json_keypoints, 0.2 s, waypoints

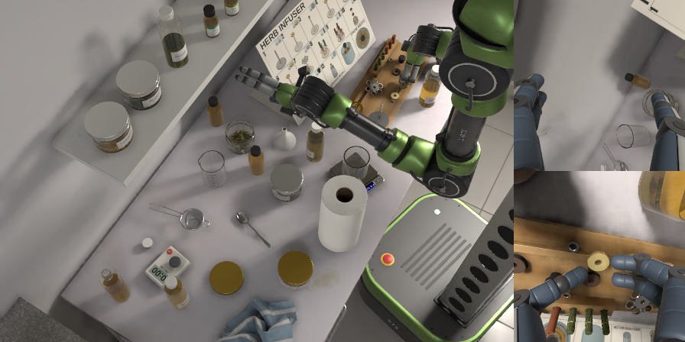R 431 -157 27, 9 12 -99, -56 83 5, 25, tips 0 -21 129, 12 21 130, -12 21 130. L 550 334 305, 92 14 -36, -27 -43 -86, 126, tips 0 75 145, 12 -74 147, -12 -74 147. Base. Camera -200 951 1588, 39 -30 -87, -68 -74 -5
{"right": {"points": [420.7, -171.6, 145.7, 443.6, -175.4, 25.9, 418.4, -138.2, 28.3], "thumb": [0.0, -21.5, 129.5], "index": [11.5, 20.7, 130.3], "middle": [-11.5, 20.7, 130.3]}, "left": {"points": [439.0, 317.4, 347.6, 530.4, 302.6, 241.9, 569.3, 366.1, 367.7], "thumb": [0.0, 75.2, 145.4], "index": [11.5, -74.1, 146.5], "middle": [-11.5, -74.1, 146.5]}, "base": [0.0, 0.0, 0.000]}

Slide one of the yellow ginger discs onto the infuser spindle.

{"right": {"points": [420.2, -171.2, 141.1, 443.3, -175.2, 21.3, 417.8, -137.6, 23.7], "thumb": [0.0, -21.7, 129.6], "index": [11.5, 20.9, 130.4], "middle": [-11.5, 20.9, 130.4]}, "left": {"points": [439.0, 317.1, 348.1, 530.1, 302.4, 242.2, 569.2, 366.1, 367.7]}, "base": [0.5, -0.6, 0.000]}
